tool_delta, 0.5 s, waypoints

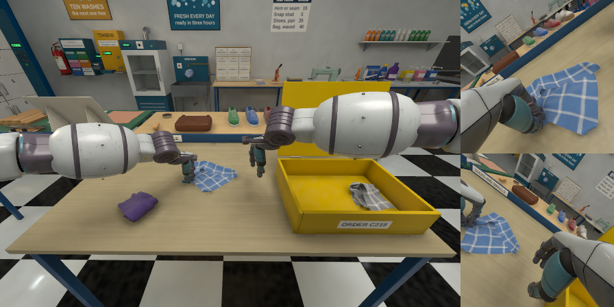R 108 404 555, 1 100 1, -9 -1 100, 44, tips 21 26 153, 34 90 155, 9 90 155. L -184 499 608, 1 100 0, -8 0 -100, 0, tips 22 -49 155, 34 -62 155, 9 -63 154. Base. Head 0 32. Camera 521, 0 52 85, 100 0 0

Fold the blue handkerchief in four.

R500501501500500500499t500500500 L477484475500499506501t502479492i498508497m499506496 B500500500 E500500
